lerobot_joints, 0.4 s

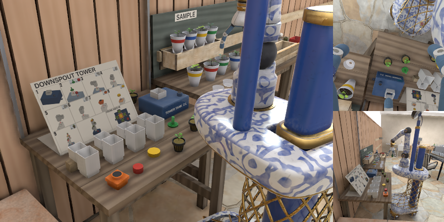R joints 16 -5 -16 129 -2 56 -122, 311 -157 370, 0 0 -100, -4 100 0, 139, tips 0 -77 147, 67 39 147, -67 39 147. Torso joints 575. Base. Camera -640 733 710, 78 -44 -45, -49 -87 0
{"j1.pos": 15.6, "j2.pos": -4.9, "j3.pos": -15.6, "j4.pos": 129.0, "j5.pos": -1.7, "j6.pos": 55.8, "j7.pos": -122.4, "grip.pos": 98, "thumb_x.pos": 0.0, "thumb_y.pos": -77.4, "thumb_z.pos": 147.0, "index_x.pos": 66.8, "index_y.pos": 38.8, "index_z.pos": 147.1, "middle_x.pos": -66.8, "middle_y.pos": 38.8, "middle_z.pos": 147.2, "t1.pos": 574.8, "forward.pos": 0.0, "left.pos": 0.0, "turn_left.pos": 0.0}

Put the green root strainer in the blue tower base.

{"j1.pos": 9.5, "j2.pos": 3.6, "j3.pos": -9.7, "j4.pos": 133.8, "j5.pos": 1.3, "j6.pos": 42.8, "j7.pos": -123.9, "grip.pos": 76, "thumb_x.pos": 0.0, "thumb_y.pos": -64.1, "thumb_z.pos": 146.9, "index_x.pos": 50.8, "index_y.pos": 29.7, "index_z.pos": 147.0, "middle_x.pos": -50.8, "middle_y.pos": 29.7, "middle_z.pos": 147.0, "t1.pos": 574.8, "forward.pos": 0.0, "left.pos": 0.0, "turn_left.pos": 0.0}
